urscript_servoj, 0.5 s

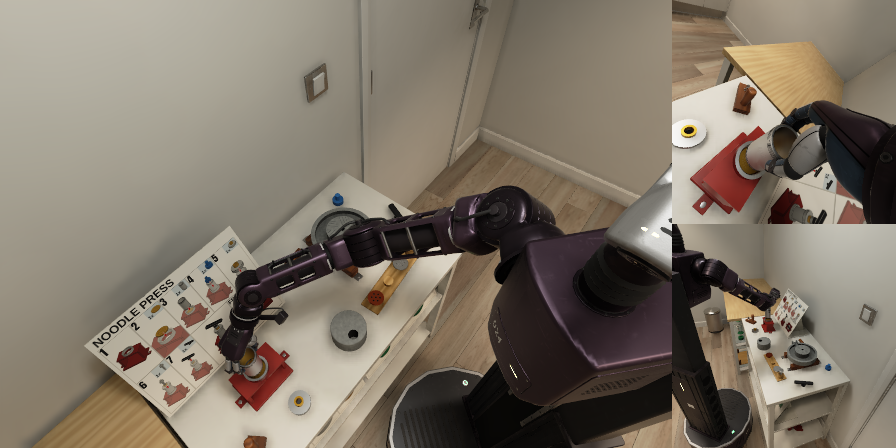R joints 44 28 -39 58 69 -57 -44, 592 -170 175, 0 0 -100, 66 76 0, 41, tips 13 13 104, 21 66 105, 5 66 105, -8 36 47, -18 35 43. Torso joints 848. Base. Camera 371 169 1097, -4 -59 -80, -99 15 -7
servoj([0.7613, 0.4865, -0.6831, 1.0150, 1.2075, -1.0021, -0.7675])
rq_move(126)
set_thumb([0.013, 0.013, 0.104])
set_index([0.021, 0.066, 0.105])
set_middle([0.005, 0.066, 0.105])
set_ring([-0.008, 0.036, 0.047])
set_little([-0.018, 0.035, 0.043])
set_torso([0.848])
set_base([0.000, 0.000, 0.0000])

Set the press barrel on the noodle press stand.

servoj([0.7556, 0.4746, -0.6794, 0.9766, 1.2163, -0.9840, -0.8032])
rq_move(172)
set_thumb([0.016, 0.047, 0.093])
set_index([0.018, 0.048, 0.101])
set_middle([0.005, 0.049, 0.100])
set_base([0.000, 0.000, -0.0002])
